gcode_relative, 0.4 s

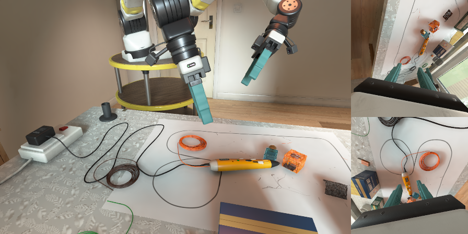R 825 -233 138, 32 16 -94, -88 42 -23, 47. L 752 -7 177, 17 -72 -67, 74 -36 57, 52. Camera 1189 -504 368, -79 41 -46, 48 88 -4

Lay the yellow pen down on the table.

M2
